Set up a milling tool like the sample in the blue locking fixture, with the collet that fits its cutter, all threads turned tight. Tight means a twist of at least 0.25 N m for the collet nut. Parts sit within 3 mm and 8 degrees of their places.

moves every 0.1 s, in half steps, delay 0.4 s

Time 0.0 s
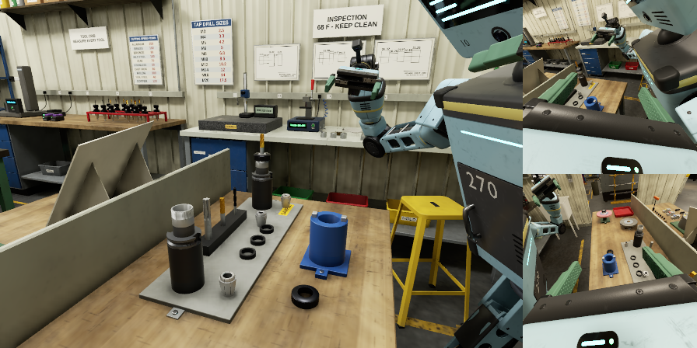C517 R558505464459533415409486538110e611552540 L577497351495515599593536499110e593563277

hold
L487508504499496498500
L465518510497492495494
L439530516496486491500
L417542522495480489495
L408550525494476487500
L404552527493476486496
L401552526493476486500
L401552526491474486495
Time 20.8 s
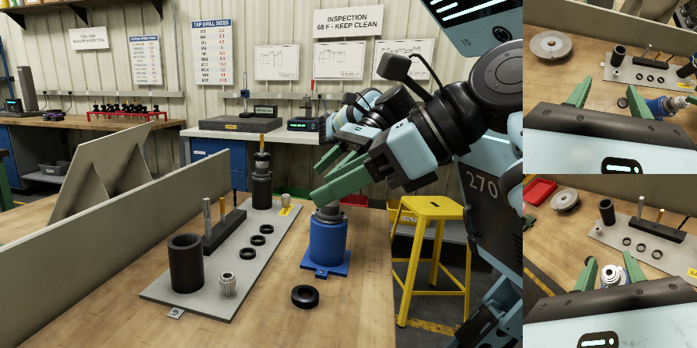C517 R530544409425561473466500594046e557535495 L519530348425557534541500591062e583552278

R409512551499516503500
R412522552499516503500
R417540549499516503500
R424556544499516503500
R435572536501514502500
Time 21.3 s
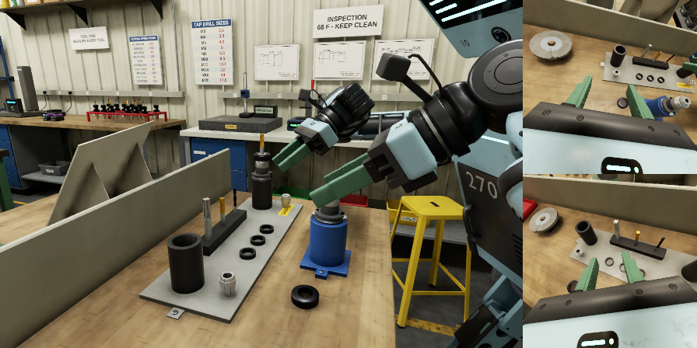C517 R506543423422560483478500598042e560534504 L519530348425557534541500591062e583552278

R450578529501512502500e506530499
R468568520499510503500
R482550513499508503500
R493530504
hold
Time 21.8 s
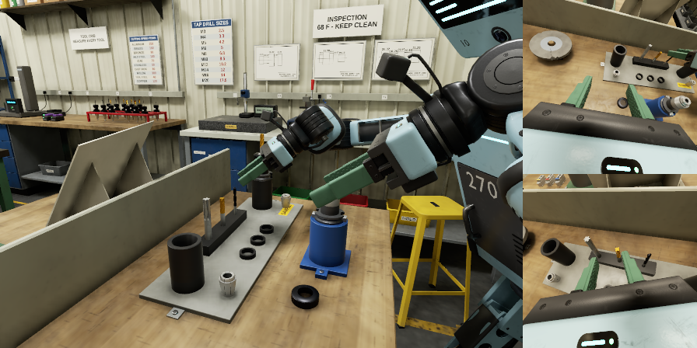C517 R486557434419559494492500600042e562541506 L519530348425557534541500591062e583552278

R500500500
hold
R498502501
R485516501
R470530499500500500494
R463538498
R462538499500500500487
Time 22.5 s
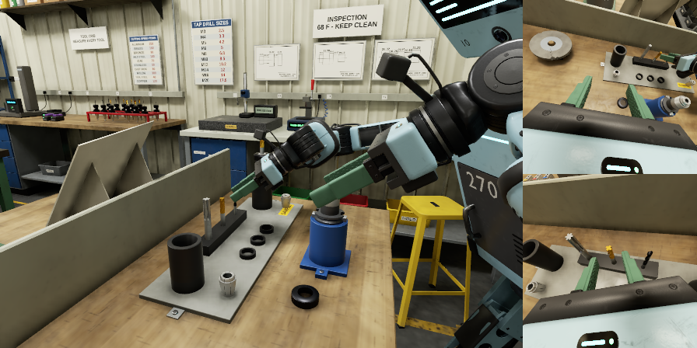C517 R482566437419558497497500600042e563545505 L519530348425557534541500591062e583552278

R466534499
R475526499
R487514500
R496504500
hold
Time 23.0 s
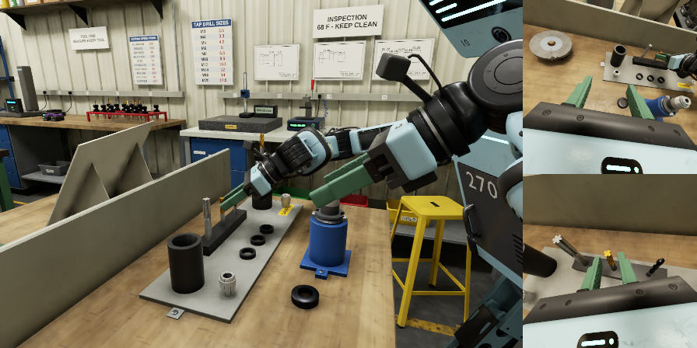C517 R474573436419558497497500600028e562548501 L519530348425557534541500591062e583552278

R500500500500500500472
hold
hold
hold
hold
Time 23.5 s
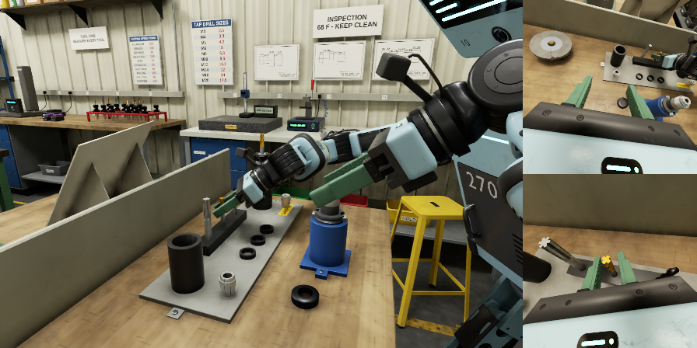C517 R471577436419558497497500600028e562550499 L519530348425557534541500591062e583552278

hold
R500476500
R500450500
R499424498e488458503
R504410498
R516402492500496500500
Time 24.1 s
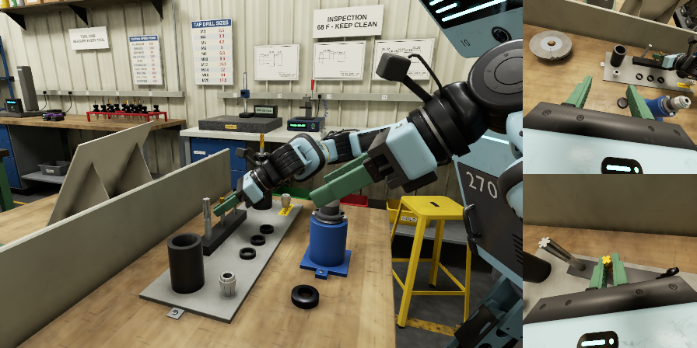C517 R471577436419558497497500600011e562550499 L519530348425557534541500591062e583552278

R529404486500494500500
R542410477500490500500
R553416472500488500500
R565426468500488500500
R572436465500488500500e500464504
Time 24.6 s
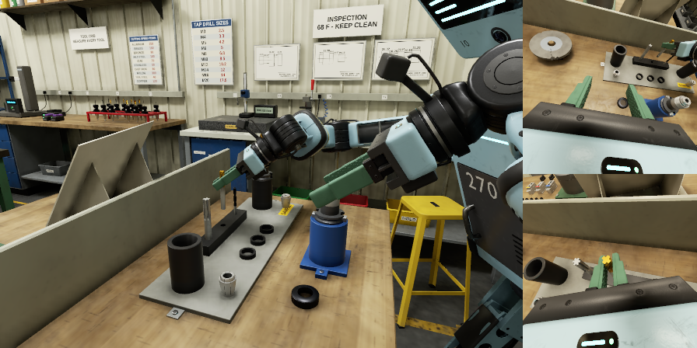C517 R472557436419558496496500600011e559540500 L519530348425557534541500591062e583552278

R579450461500488500500
R586462458500488500500
R589478454499486498500
R591486454499486498500
R594494454500488500500
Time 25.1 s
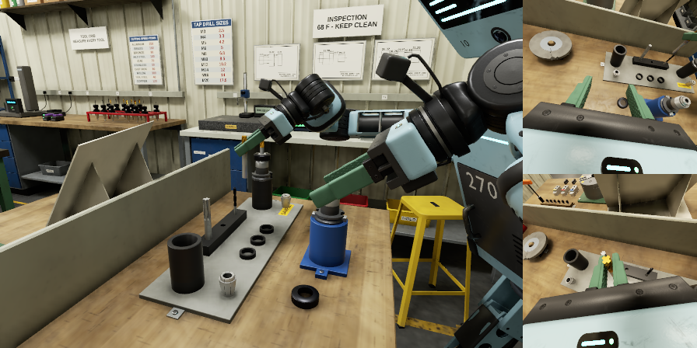C517 R488535428419558488485500599011e559530502 L519530348425557534542500591062e583552278

R595498454500488500500e489486478
R593500453499486498500
R585504456501486497500
R565514468502490499500
R540520481500494500500
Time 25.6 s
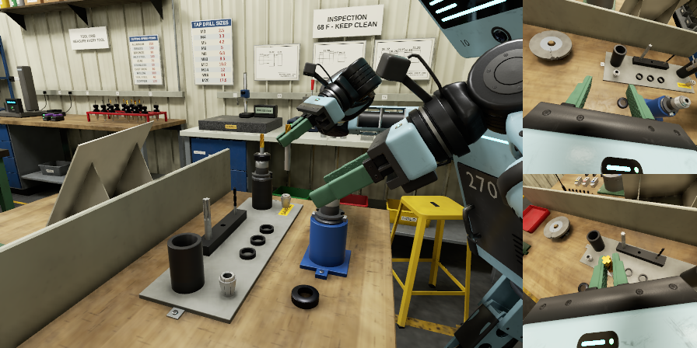C517 R513529416421557478473500596011e558527500 L519530348425557534542500591062e583552278

R517516489
hold
hold
hold
R498508501
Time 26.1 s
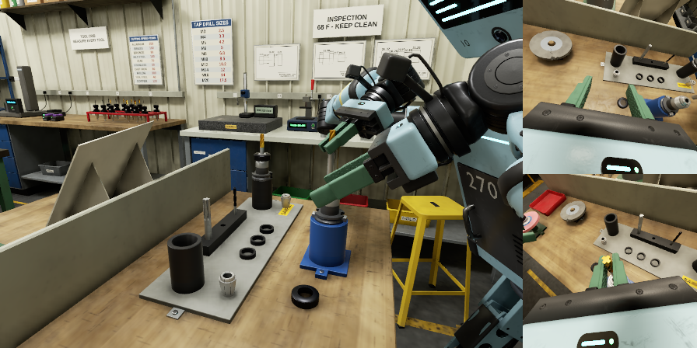C517 R532531407424558471464500593011e555526493 L519530348425557534541500591062e583552278

R498518501
R500522500
R500524500
R500534500
R500542500
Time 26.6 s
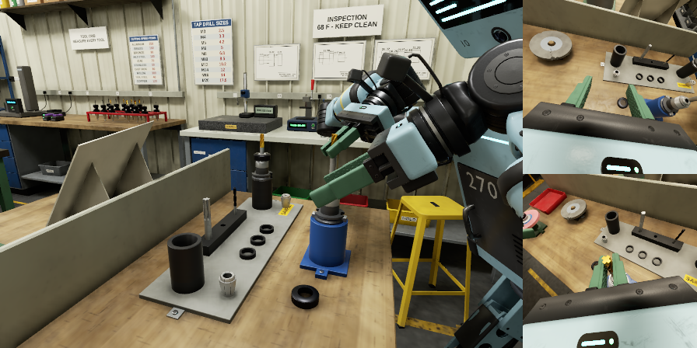C517 R532533407424558470464500593011e555526493 L519530348425557534541500591062e583552278

R500538500
R500526500
R500514500
hold
hold
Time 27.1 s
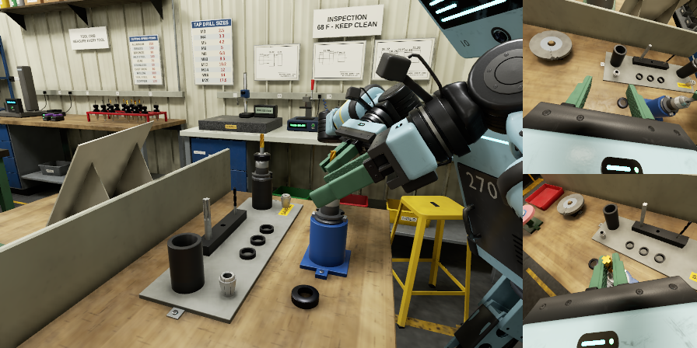C517 R532542407424558470464500593011e556532494 L519530348425557534542500591062e583552278

R500502500500500500525
hold
R500500500
hold
hold
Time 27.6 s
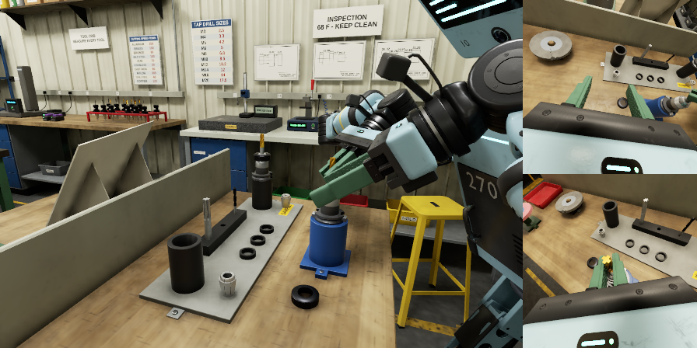C517 R532545407424558470463500593012e556535495 L519530348425557534541500591062e583552278

hold
R500474500 L500520509497496490500
R500446500e496460495 L499540521496490478503
R498422505 L499552530495488471500
R495412518 L500560531493486468500
R490430543500498500500 L501566533491486467500e463488534
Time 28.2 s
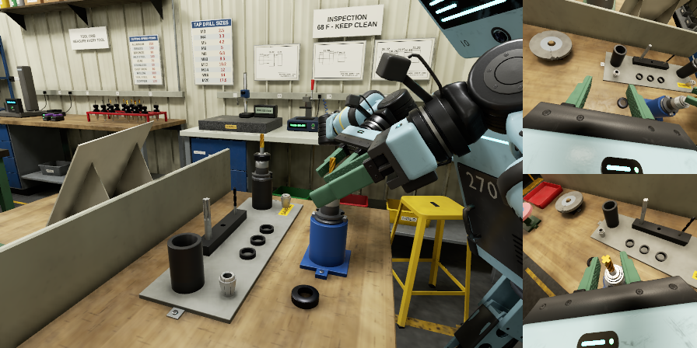C517 R532545407424558470464500593036e556535495 L519530348425557534541500591062e583552278

R481454571500496500500 L503564534491486467500e467472523
R478478595500496500500 L503562534493486468500e470468521
R476494605498496501500 L501560535493486468503e470468526
R474500606498496501500 L502560532492486466500e470468530
R474502606500496500500 L503560534492486466500e469470533
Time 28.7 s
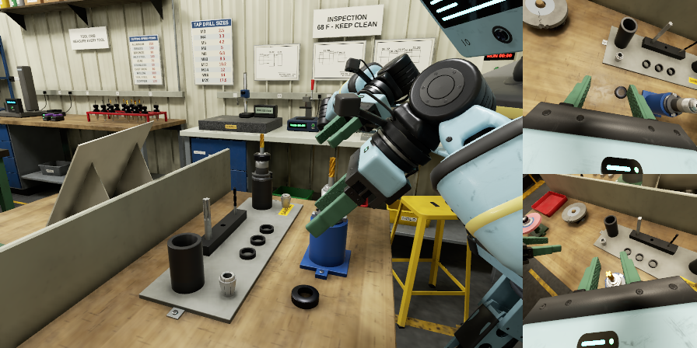C517 R531526411424558470463500593036e557523498 L518545355440577523530496595065e574551287

R474508606500496500500 L505562533492486466500e470472535
R474512606500496500500 L505562533492486466503e472478538
R475518603 L503558534493486468500e474486546
R476528596500498500500 L502556532493486468500e476490547
R483532575 L502548528495488471500e480498545
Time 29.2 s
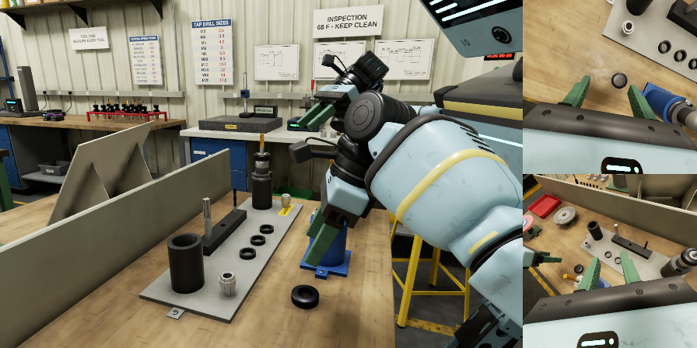C517 R524523439425558467459500591036e576528524 L519562365465593510515495599068e566543295

R489530550 L502538523496490478500e485508538
R494518525 L502522513
L502508504
L502500499500500500500
hold
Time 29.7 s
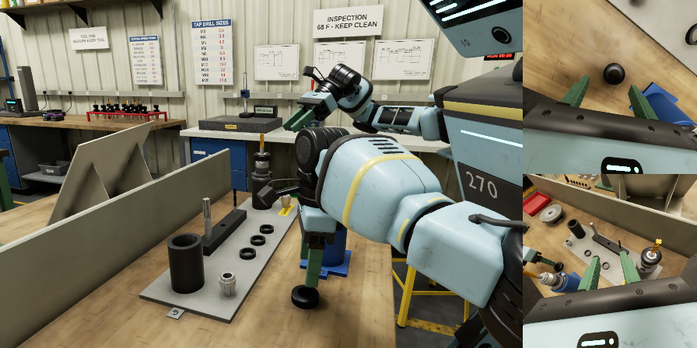C517 R518530465426558465457500590036e600530540 L519578374495600501501499600071e559539307

L498502501
L496516502
L496530502
L498538501
L498540501500500500495
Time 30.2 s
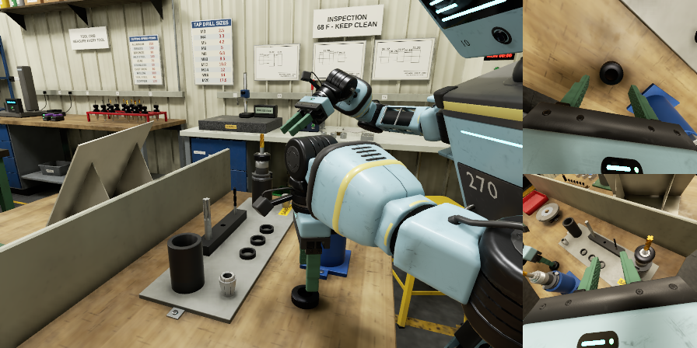C517 R517532468426558465457500590036e603530542 L520581375500600500499500600071e558540310

L498538501
L500530500
L500516500
hold
hold
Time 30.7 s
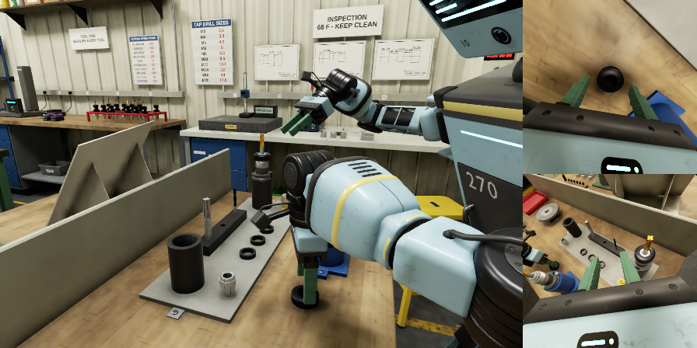C517 R517532468426558465457500590036e603530542 L519589375500600500499500600071e558544310

L500500500500500500460
L500500500500500500460
L500500500500500500460
L500500500500500500490
L500500500500500500490
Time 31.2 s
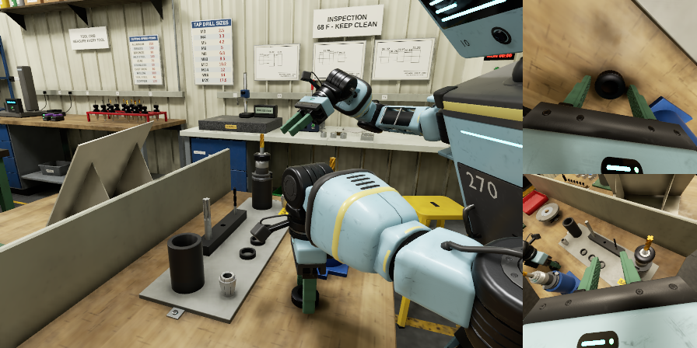C517 R517532468426558465457500590036e603530542 L519593375500600500499500600066e559546310

L500500500500500500490
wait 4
L500478500
L500452500
L500430504500496500500
R500500500 L503420505500490500500e488448503
L505416511500480500500e488432503
L506412513500470500500e489416505
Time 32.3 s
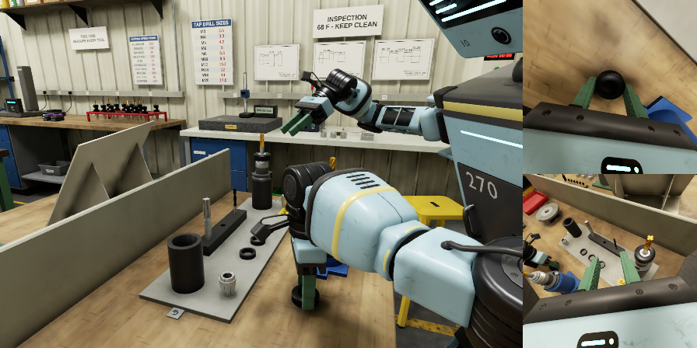C517 R517532468426558465457500590036e603530542 L519591375500600500499500600049e559545310

L508406516500466500500e494406510
L509400518500466500500e496412515
L508400521500466500500e501414520
L510406520500466500500e504416522
L511410522500466500500e510414524
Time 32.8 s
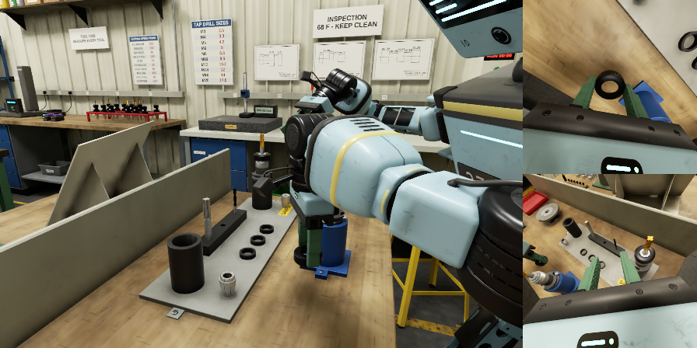C517 R517532468426558465457500590036e603530542 L520570378500600500484500599049e556529311

L511422523500466500500e510434524
L514428529500466500500e510436531
L518436536500468500500e514440533
L527444556498468501500
L537460571498468501500
